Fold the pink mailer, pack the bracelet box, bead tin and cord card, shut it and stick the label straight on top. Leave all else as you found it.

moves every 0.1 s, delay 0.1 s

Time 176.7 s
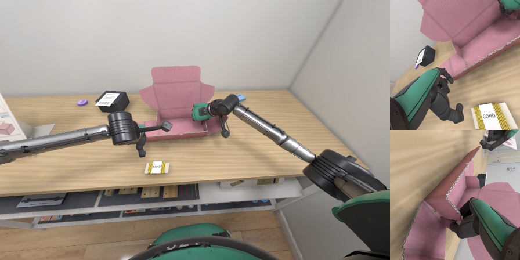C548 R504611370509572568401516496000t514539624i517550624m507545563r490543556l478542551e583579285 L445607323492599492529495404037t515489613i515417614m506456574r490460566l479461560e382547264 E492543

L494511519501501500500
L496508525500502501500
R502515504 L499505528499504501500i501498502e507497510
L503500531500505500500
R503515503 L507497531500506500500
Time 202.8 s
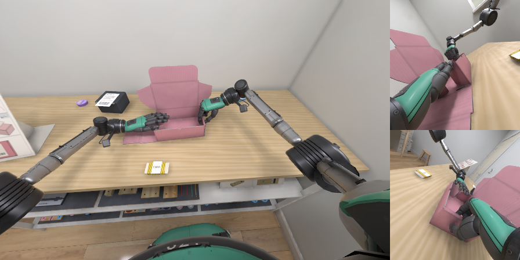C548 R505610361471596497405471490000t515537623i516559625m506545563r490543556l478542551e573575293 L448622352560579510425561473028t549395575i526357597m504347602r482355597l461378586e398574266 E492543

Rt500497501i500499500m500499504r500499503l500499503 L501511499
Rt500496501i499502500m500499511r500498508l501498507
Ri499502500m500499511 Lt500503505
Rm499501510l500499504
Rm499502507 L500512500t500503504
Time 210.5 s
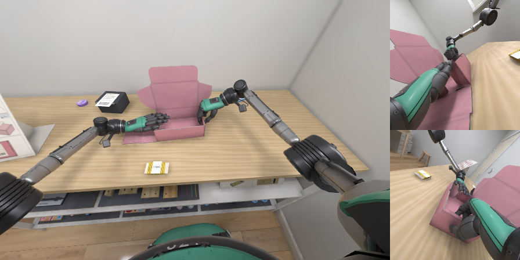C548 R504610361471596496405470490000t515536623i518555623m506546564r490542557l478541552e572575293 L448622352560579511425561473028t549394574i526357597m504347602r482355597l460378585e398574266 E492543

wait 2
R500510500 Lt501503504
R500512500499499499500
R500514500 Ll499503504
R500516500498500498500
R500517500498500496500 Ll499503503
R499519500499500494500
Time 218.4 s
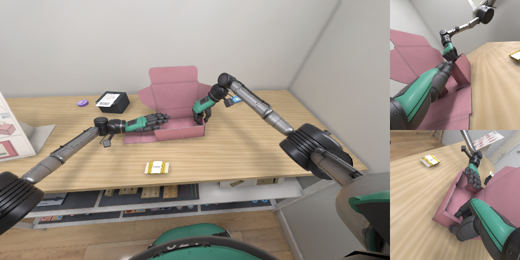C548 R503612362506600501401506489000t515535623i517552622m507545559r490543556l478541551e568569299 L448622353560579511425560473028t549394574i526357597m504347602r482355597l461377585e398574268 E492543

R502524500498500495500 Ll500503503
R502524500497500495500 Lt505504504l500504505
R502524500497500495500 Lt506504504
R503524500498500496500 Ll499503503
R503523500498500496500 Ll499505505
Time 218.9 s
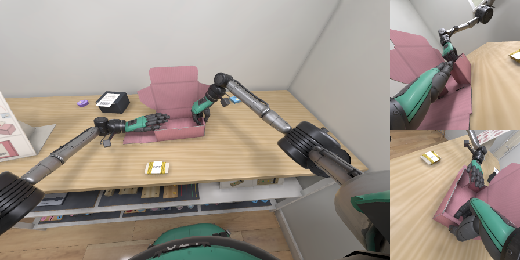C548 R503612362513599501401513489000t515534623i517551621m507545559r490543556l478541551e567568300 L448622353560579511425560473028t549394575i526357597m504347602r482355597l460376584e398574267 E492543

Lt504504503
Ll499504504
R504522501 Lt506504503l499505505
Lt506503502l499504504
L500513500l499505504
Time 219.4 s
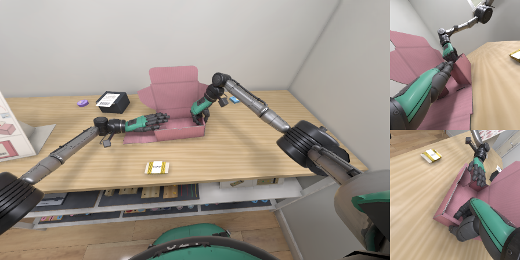C548 R503612362516599502402516489000t515534624i517551621m507545559r490543556l478541551e566568301 L448622353560579512425561473028t549395575i526357597m504347602r482355597l460377585e398574267 E492543

Lt507504501l499504503
Ll499504503
Lt508504501l499504502
Lt509504501
Ll499503501
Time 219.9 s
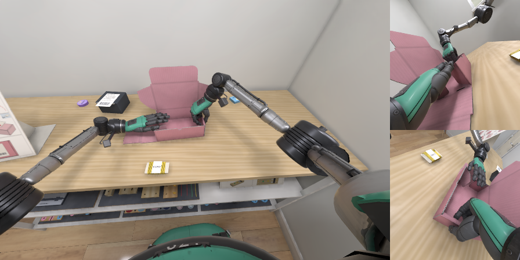C548 R503612362516599502402516489000t515534624i517551621m507545559r490543556l478541551e566568301 L448622353560579512425561473029t551396574i526357597m504347602r482355597l460377586e398574267 E492543

Ll499504502
Lt506504504l499502501
L499511501t506505504l499502502
Lt504503505l499500500
Rt503527489i503483492m500500502 L499511501t504504505l499501502
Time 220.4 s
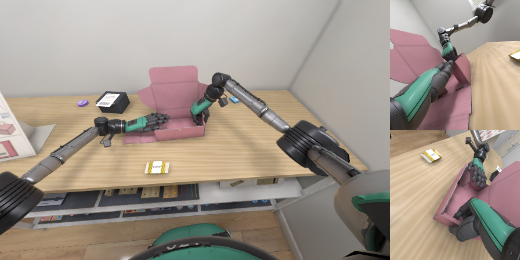C548 R503612362516599502402516489000t515534624i517551621m507545559r490543556l478541551e566568300 L448623353560580510425560472028t552395573i526357597m504347602r482355597l460379585e398574267 E492543

R504521501497500501500t501513496i501492497 L499512501t501502505l500501502
R504519501497500503500t500499500i499500500m500500501 Lt498502504l500502503
R505517501497500505500i499501500 Lt498502504
R506514501497500506500i500502500m500500502 Lt501503505l499503504
R507513501497500507500i500501500m500500502 Lt500503505
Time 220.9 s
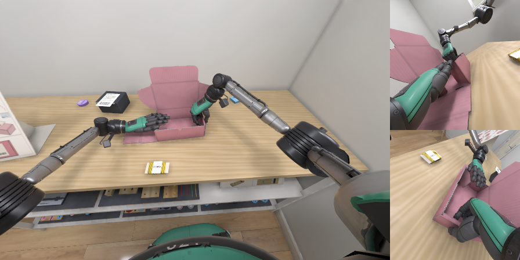C548 R503613362513599501402513488004t514529624i517551621m507545557r490543556l478541551e567569300 L448623352560579510425560473027t549393572i526357597m504347602r482355597l461377584e399574267 E492543

R507513501497501507500t501504499i500501501r500499501l500500501 Lt500503506l499504505
R507513501497501506500t501505499i500499501m500499503 Lt502505506l499504504
R508514501497501506500t501507498i500499500
R508514502497501505500t501508498m500499504r500500501 Lt504505506l499504504
Rt501510498m500500505 Lt504505506
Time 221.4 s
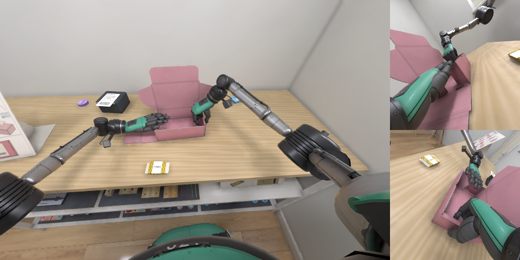C548 R503613361504600500401504488007t514526625i517551622m507545557r490543556l478542551e568570298 L448623352560579511425561473027t549394573i526357597m504347602r482355597l460378585e399574267 E492543

Rt501511498
Rt502512497m500500506 Lt503505506
Rt502513497m500500506r500499501 Ll498503504
Rt502514497m500500507
R508516501t502514496 Lt502504506
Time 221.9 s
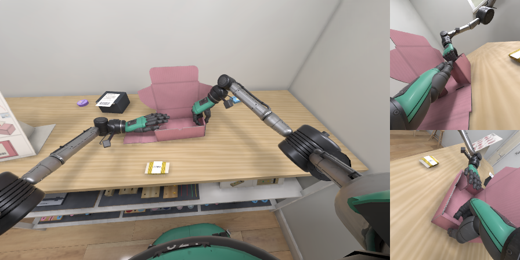C548 R503613362503600500401503488006t515527625i517551621m507545558r490543557l478542552e568570298 L448623353560579511425561473028t549394574i526357597m504347602r482355597l460378585e399574267 E492543

Rt502515496m499500508 Ll499503503
Rt502515496 Lt501504505
Rt502516495m499500508 L501512501
R507517501t502513496i500502501r500500499e504503498
R507515501 L501512501
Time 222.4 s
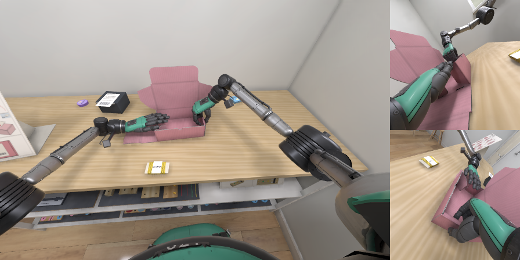C548 R503612362503600500401503488005t515528624i517551621m506545559r490542558l478541552e569570298 L448622353560579511425561473028t549395574i526357597m504347602r482355597l460378585e399574267 E492543

R506512501i500502500 Lt501503505
R506510501m500499508 Lt503504505l500502503
R505508501497500502500t502512496 Lt501503505
R505506501497500503500t502511496 Lt501503505
R504505501m501499506
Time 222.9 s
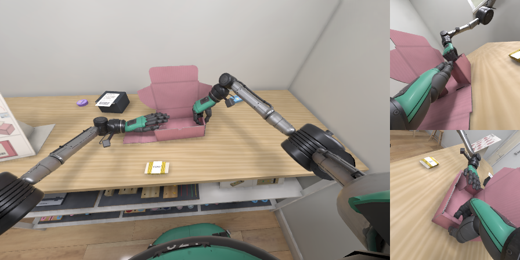C548 R503611361502600500401502488004t515531623i517554622m506546562r490542557l478541552e570569298 L448622352560579511425561473028t549395574i526357597m504347602r482355597l460376584e398574267 E492543

R503504501498501504500m501499506 Lt500503505
R503503501t501508497m500498505 Ll499504504
Rm500498503
Rt501507498 L500511499
Rm500497500 Lt500503505
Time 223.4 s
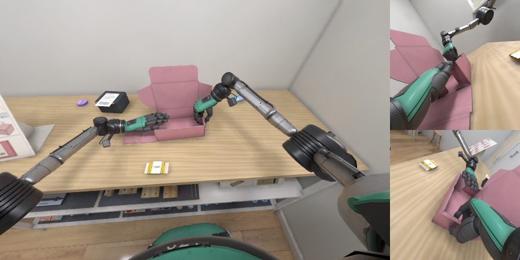C548 R504610361499600499401499488003t515532622i517554622m507546566r490542557l478541552e570570297 L448622352560579511425561473028t549395574i526357597m504347602r482355597l461377585e398574266 E492543

R502505501t501506499i499499500 Ll498503503
Rm500497499
Rt501506499
R502505501499500501500t501504499m500499498
R502504502t501497500i499510502m500497501r500500502l501498502
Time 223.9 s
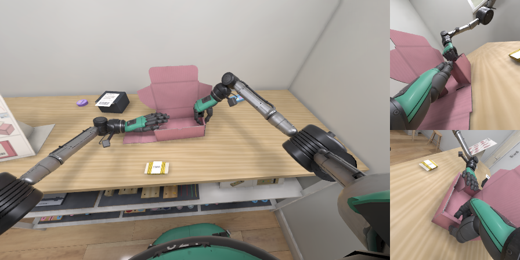C548 R504610361499600498401499489002t515532623i517554622m507544565r490542557l478541552e570570297 L448622352560579511425561473028t549394575i526357597m504347602r482355597l460377585e398574266 E492543

R502502502t501494501i498516503m500497503r500499504l501499503 Lt501503504
R502500502t500493501i498516503m499498511l501498504
R502499502t499493501i499508501m499499511r500497504l501499505
R502499502t499495501m499501510r500498503
R501499502m500501508r500499503l500500504 Ll499502503
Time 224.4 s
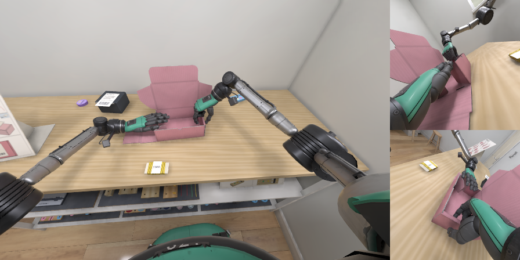C548 R504609361498600498401498489015t516526624i515571625m506540570r490540561l479539556e571569297 L448622352560579511425561473028t549394574i526357597m504347602r482355597l460377585e398574266 E492543

Rt500498500l500500502
R500501502m500502507r500500502
Rm500504505r500501501 Lt500502504l500503504
Ri500500501r500501501 Ll500504504
Ri500500501m500504503r500501501 Ll499504505
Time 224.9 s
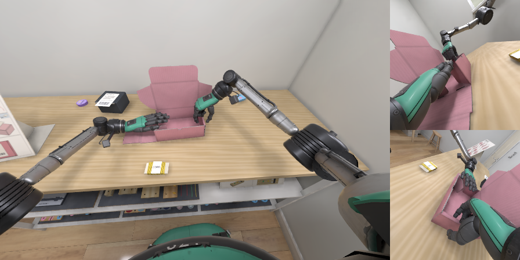C548 R504608361498600498401498489019t515522624i515571625m506541577r490539565l478539559e571569298 L448622352560579511425561473028t549395574i526357597m504347602r482355597l460375583e398574266 E492543

Ri501500500 Lt501503504l499504504
Ri500500499 Ll499504504
Rm499502502 Ll499507507
Rt500503500i500495500m500500498 Lt501502503l499505505
R500503502t500504500i500496500m500499497 Ll498508507
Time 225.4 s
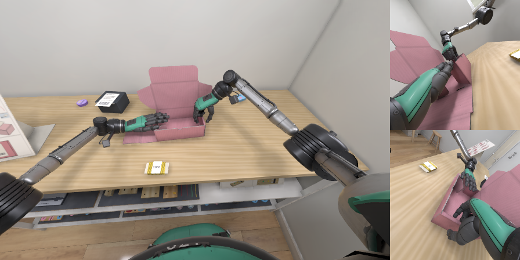C548 R504608361498600498401498489021t515522624i515572625m506544578r490540566l478539559e571569298 L448622352560579512425561474028t549395575i526357597m504347602r482355597l460376585e398574266 E492543

R499502502500500499500i500496500 Lt501501502
R499501502501500499500t500503500i500501500 L500512499l499504503
R500501502501500499500t500503500 Lt501501501l499503502
R500501502t500503500 L501512499l499503501
R499502502500500499500t500503500
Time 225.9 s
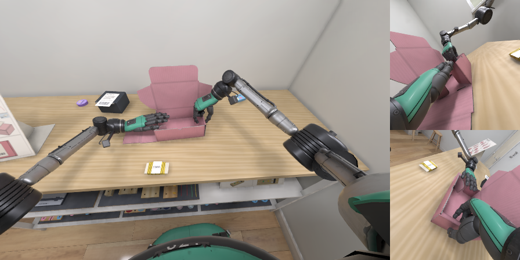C548 R504608361499600499401499488015t515527624i515569625m506544575r490540566l478539559e571569298 L448622352560579513425561474028t549395576i526357597m504347602r482355597l460377586e398574266 E492543

Rt500503500 L501510499t500501501
R499503501t500503500
R500503501t500503500 L500509499t500501503l500501500
R500504500t499500500 Ll500502503
R500505501500500500500t500503499i500495499m500500499 L501510499t499502504l500499500
